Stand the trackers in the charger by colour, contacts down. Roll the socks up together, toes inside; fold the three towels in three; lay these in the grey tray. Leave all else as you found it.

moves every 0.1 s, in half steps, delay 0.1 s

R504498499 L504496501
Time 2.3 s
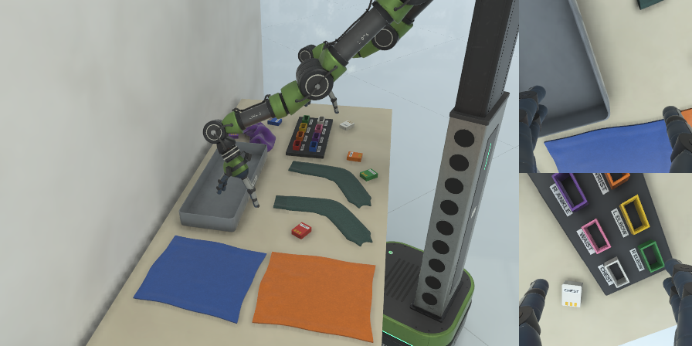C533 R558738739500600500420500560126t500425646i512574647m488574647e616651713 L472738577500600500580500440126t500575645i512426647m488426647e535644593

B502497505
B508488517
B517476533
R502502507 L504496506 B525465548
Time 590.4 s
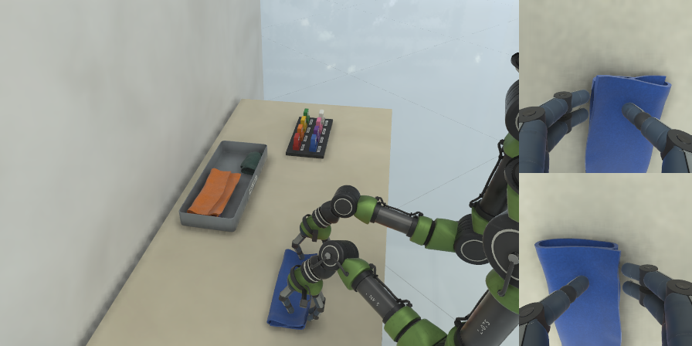C533 R528757522490599501598510486037t500473645i512526647m488526647e631711485 L517757471490600502403490522036t500527645i512474647m488474647e587711394

R507496498 L509498499501500509500
R504498499 L504498499
R503498499499500502500
hold
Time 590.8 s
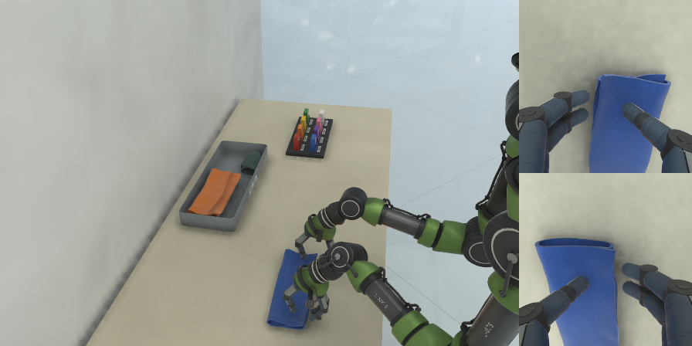C533 R529757522485599503598515485037t500473645i512526647m488526647e634712484 L518757471485599503404484522036t500527645i512474647m488474647e589711392

hold
hold
R501504498 L501506498
R500512500 L499512497501500498500
R498524499501500498500 L498524499
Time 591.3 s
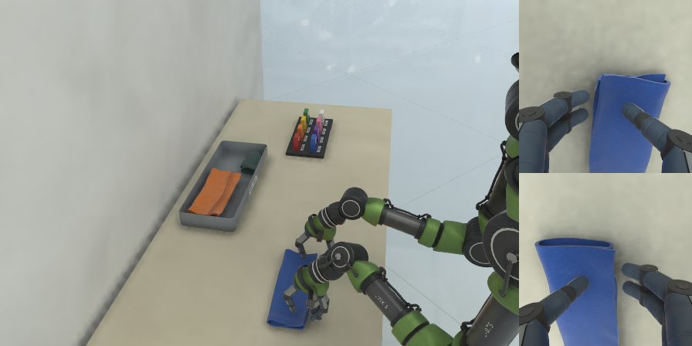C533 R530757522484599502598516485037t500473645i512526647m488526647e635712484 L518757471484599503404484522036t500527645i512474647m488474647e589711392

R498530499 L496530499501500498500
R498528499501500498500 L498528499501500498500
R498520499501500498500 L498520499
hold
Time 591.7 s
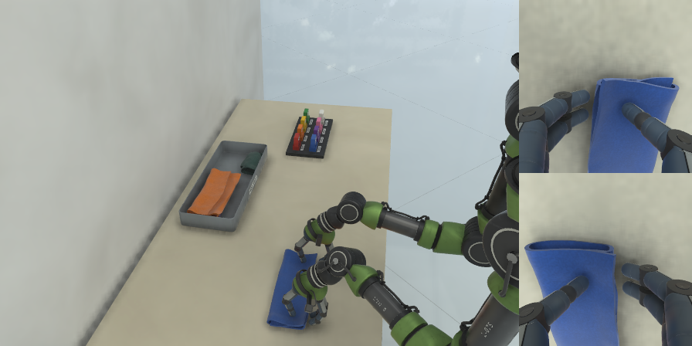C533 R529761522485599502598515485037t500473645i512526647m488526647e634712484 L518761471486599503403485522036t500527645i512474647m488474647e589711392

hold
hold
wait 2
Rt500505500i500495500m500495500 Lt500495500i500505500m500505500
hold
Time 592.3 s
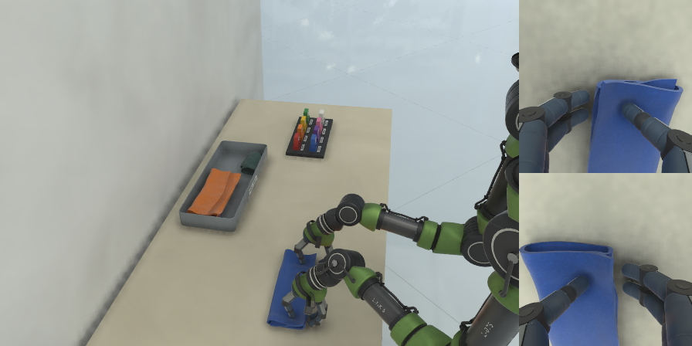C533 R529763522486599502598514485037t500473645i512526647m488526647e634712484 L518763471486599503403485522036t500527645i512474647m488474647e588711392

Ri500495500m500495500 L503502499i500505500m500505500
Rt500505500i500495500m500495500 Lt500495500i500505500m500505500
Rt500505500i500495500m500495500 Lt500495500i500505500m500505500
Rt500505500i500495500m500495500 Lt500495500i500505500m500505500
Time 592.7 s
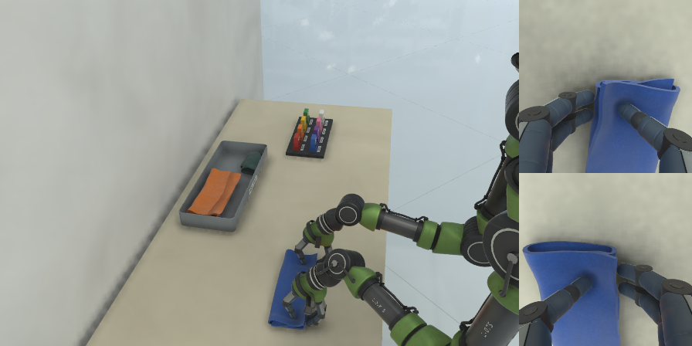C533 R529763522486599502598514485027t500477645i512521647m488521647e633712484 L518763471486599504403485522026t500523645i512479647m488479647e588711392

Rt500505500i500495500m500495500 Lt500495500i500506500m500505500
Rt500505500i500495500m500495500 Lt500495500i500506500m500505500
Rt500506500i500495500m500494500 Lt500494500i500506500m500505500
Rt500506500i500494500m500494500 L501502498t500499500i500506500m500506500
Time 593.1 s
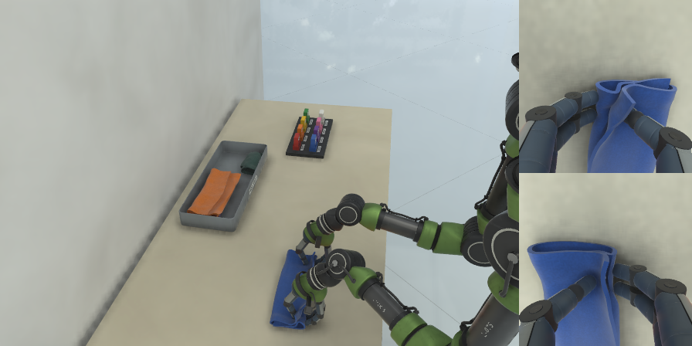C533 R529762522486599502598514485017t500481646i512515647m488516647e633712484 L518763471486599504404485522018t500519646i512485647m488484647e588711392

Rt500502500i500494500m500494500 Li500507499m500506499
Rt500501499i500493499m500494499 Li500508499m500507499
Ri500493499m500493499 Lt500499499i500508499m500507500
R500504500i500493499m500493499 Li500508499m500506500
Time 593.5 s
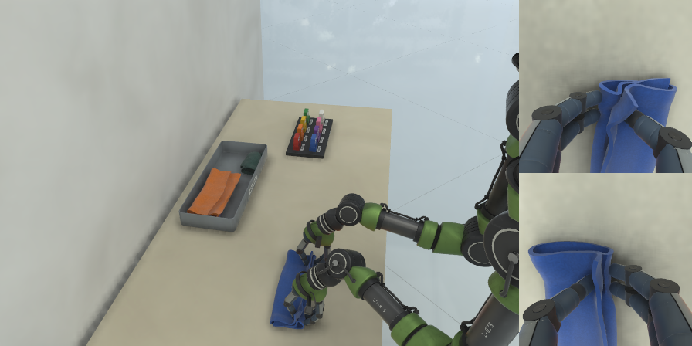C533 R529762522486599502598514485012t500482647i512511648m488511647e633712484 L518762471486599504404485522015t500520647i512489648m488488647e588711392

Ri500493499 Li500509498m500507499
R500502500i500493499m500493499 Li500510498m500508499
Ri500492499m500493499 Lt500498499i500505498m500508499
Rt500505498i500496498m500497498 Lm500508499
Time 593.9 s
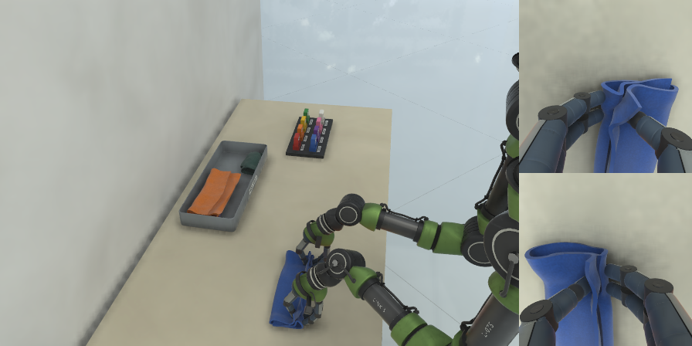C533 R529762522486599502598514485009t500481646i512507648m488507648e633712484 L518762471486599504404485522013t500522646i512492649m488492648e588711392

Rt500510496i500492496m500493496 Lt500492498i500509496m500505497
Rt500516494i500489494m500490495 Lt500487496i500513495m500508495
Rt500516494i500488494m500489495 Lt500483494i500516493m500510494
Li500515493
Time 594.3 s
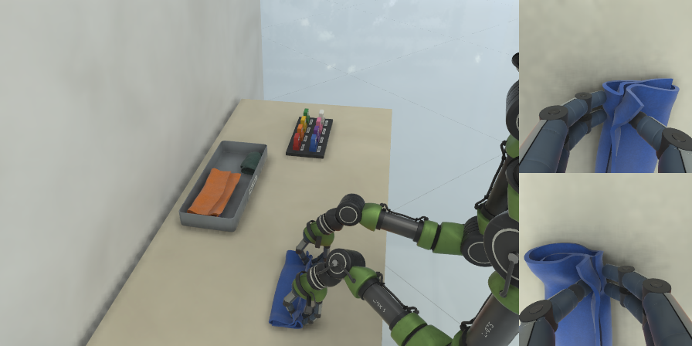C533 R529762522486599502598514485005t500482645i512505647m488504646e633712484 L518762471486599504404485522011t500522646i512493648m488495647e588711392

Ri500489495
R500502500
R497502501 L499502497
R496502501 L496502499
R496502501 L494502498
R496502501 L494502498
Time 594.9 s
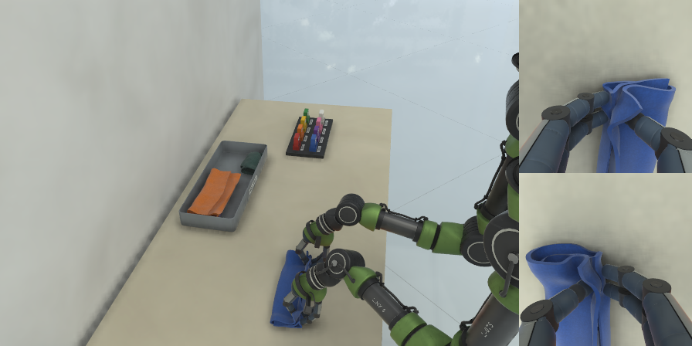C533 R528762522486599502598514485004t500483645i512504647m488504646e633712485 L517763471486599504404485522005t500519644i512496648m488497646e588711392

R493502502 L494502500
R493504502 L494502500
R493504502 L492502499
R494504500 L492502499
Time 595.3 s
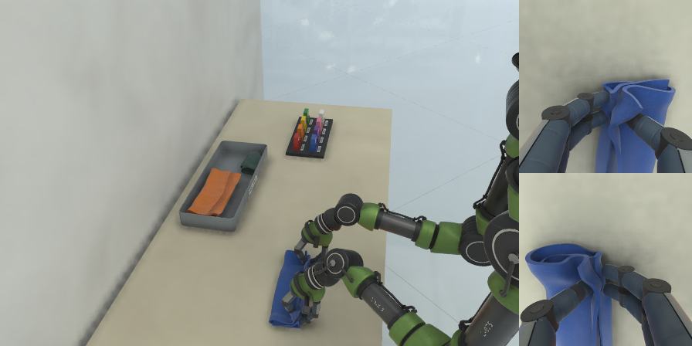C533 R527762522486599502598514485004t500483645i512504647m488504646e632711485 L516763471486599504403485522005t500518644i512496648m488497646e588711393

R496502501
R496502501 L494504498
hold
hold
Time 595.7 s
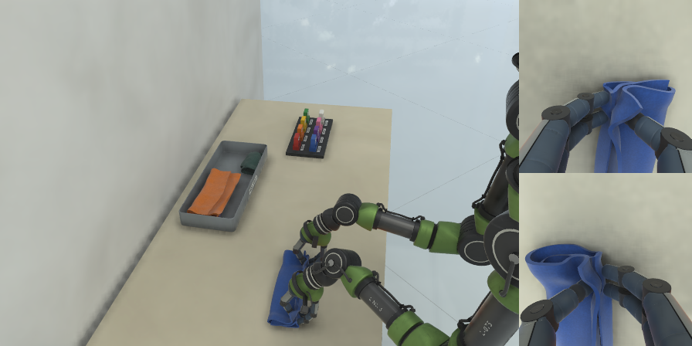C533 R527763522486599502598514485004t500483645i512504647m488504646e631711485 L515763472486599504403485522005t500518644i512496648m488497646e587711393

L499502497
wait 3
R498498499 L499498497
R497490501499500502500 L496490499
R496474501501500504500 L494474498501500504500
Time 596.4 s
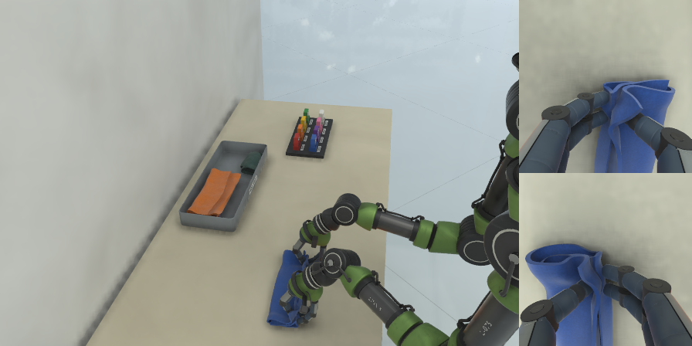C533 R526762522486599502598514485004t500483645i512504647m488504646e631711485 L515762472486599504403485522005t500518644i512496648m488497646e587711393

R491458501502498507500 L489458501500500506500
R487440502501498509500 L485438501501500509500
R480426502503498511500 L478426503503500511500
R469420505502498513500 L467420504504500514500
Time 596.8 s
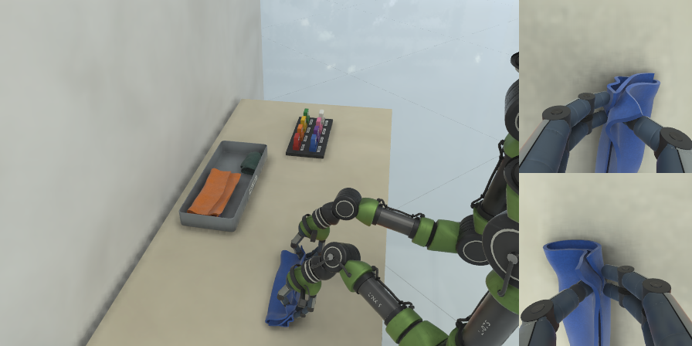C533 R524756523482598503597518486003t500484645i512504647m488503646e631711485 L513755472483598504404482522003t500517644i512497647m488497646e587711394

R461422504502496513500 L458422507504500514500
R452426506501496515500 L449426509502500513500
R445432508502498513500 L443432509502500513500
R439438508502498513500 L436438509502500513500
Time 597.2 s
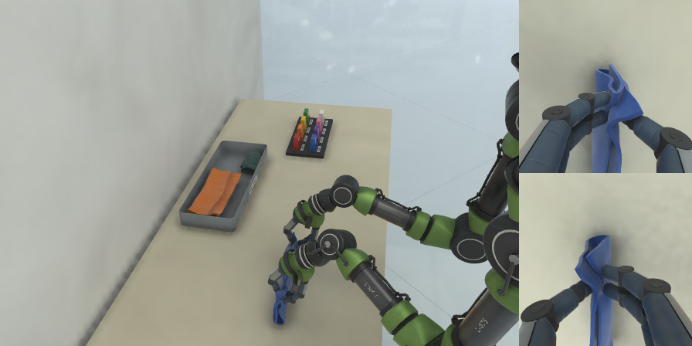C533 R519745524476597503596525487003t500484645i512504647m488503646e628711487 L507744473476597506405475522003t500517644i512497647m488497646e585710396

R432442508502498513500 L430442507504500514500
R429448506500498513500 L426450508502500513500
R426454508501498511500 L424454507503500511500i500511495
R424460509501498511500 L422460508503500511500
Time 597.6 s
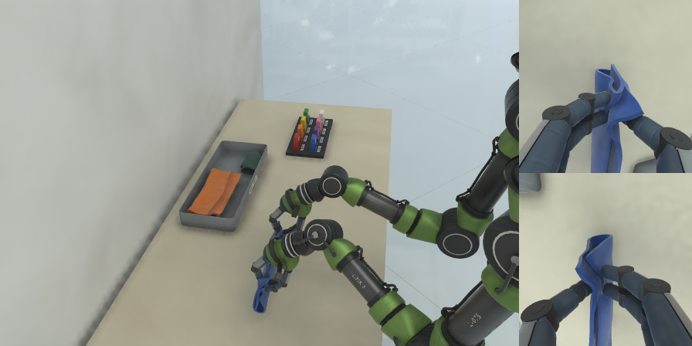C533 R506734525468595504594532489003t500484645i512504646m488503646e619709490 L494734475469595507408468521003t500517644i512497647m488497646e580708401

R424466509501498511500 L422466508503500509500
R428472508501498509500 L424472507503500509500
R435476506502498507500 L431478505502500507500
R444482505502500507500 L442484504502500507500
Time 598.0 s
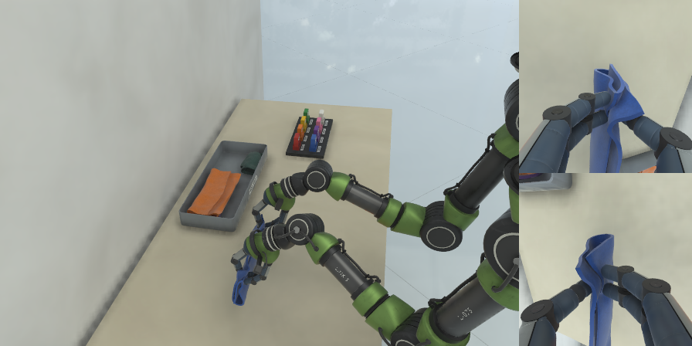C533 R493729527463593504592537490003t500483645i512504646m488503646e610706493 L481729477464593509409463521003t500517644i512498647m488497646e574706406

R451486503 L451486503
R459490504501500504500 L460492502501500504500
R465492504501500504500 L464492501
R472494503 L470494501501500504500
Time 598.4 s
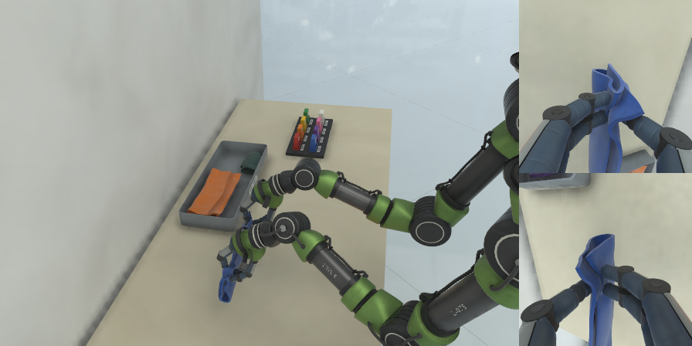C533 R485727528461592504592539490003t500483645i512504646m488503646e603703495 L472727478462592509410461521003t500517644i512498647m488497646e569704409

R478496503 L477494501
R485496501 L485496501
R489496501499500502500 L489498501
hold
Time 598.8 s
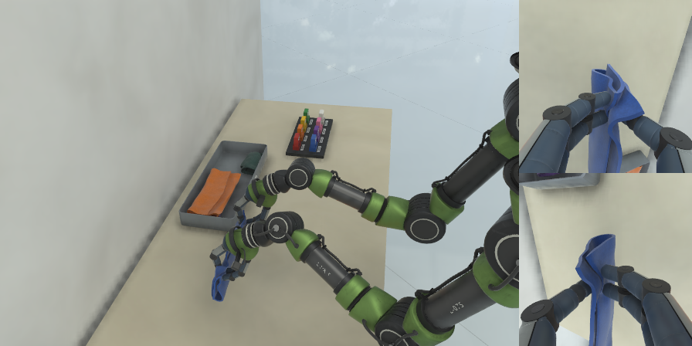C533 R481727529460592504591540490003t500483645i512504646m488503646e599701496 L468726478460591509411459521003t500517644i512498647m488497646e566702410

hold
hold
hold
hold
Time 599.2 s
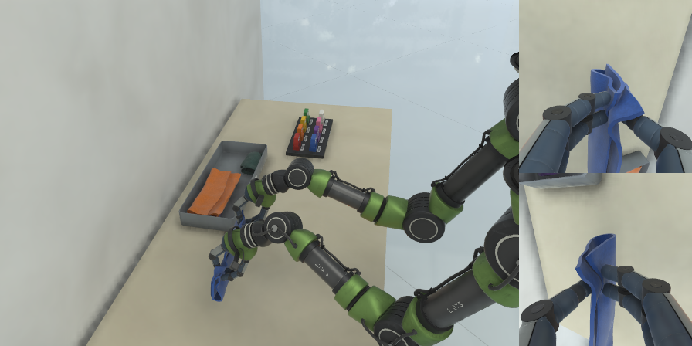C533 R480726529460591504591541490003t500483645i512504646m488503646e599701496 L468727478460591509411459521003t500517644i512498647m488497646e566702410

hold
hold
hold
hold
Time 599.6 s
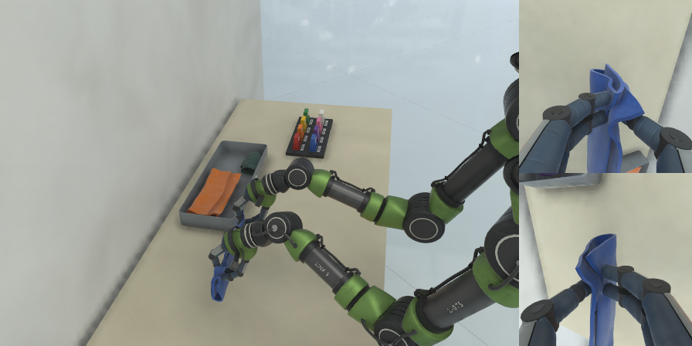C533 R480726529460591504591541490003t500483645i512504646m488503646e599701496 L468727478460591509411459521003t500517644i512498647m488497646e566702410

hold
B501498500
B505493500
B510486500
B516479500
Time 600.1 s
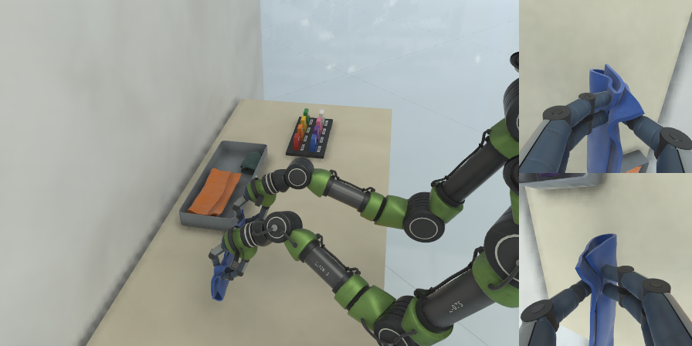C533 R480726530460591504591541490003t500483645i512504646m488503646e598701498 L467726479460591509411459520003t500517644i512498647m488497646e565702412

B521472500
B526465500
B530459500
B533455500
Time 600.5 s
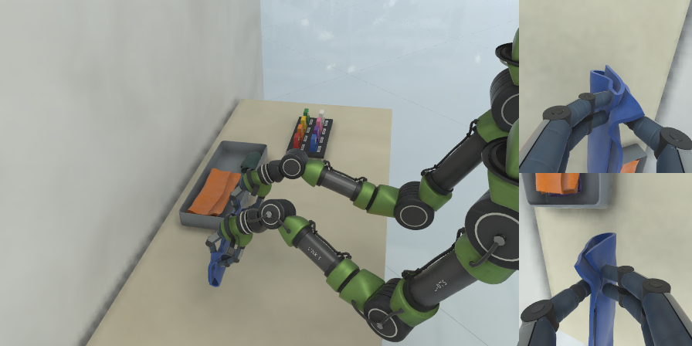C533 R477726544460591504591541490003t500483645i512504646m488503646e595701512 L464727494460591509411459521003t500517644i512498647m488497646e562702426

B536451500
B538448500
B540446500
B541445500
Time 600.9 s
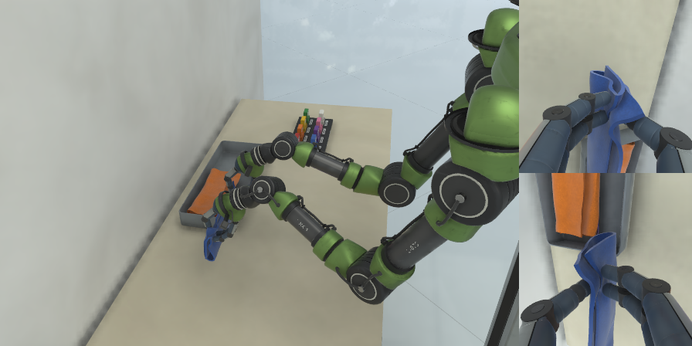C533 R471726570460591504591541490003t500483645i512504646m488503646e590701538 L459726520460591509411459521003t500517644i512498647m488497646e557702452

B541444500
B540445499
B538447499
B536450500
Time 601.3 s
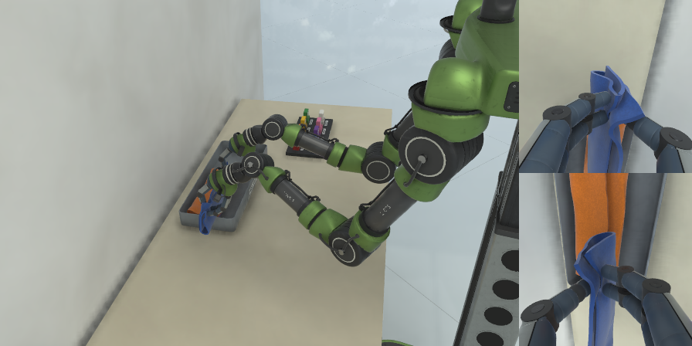C533 R465727600460591504591541490003t500483645i512504646m488503646e583701567 L452727550460591509411459521003t500517644i512498647m488497646e550702481

B534454500
B530459500
B526465500
B522471500
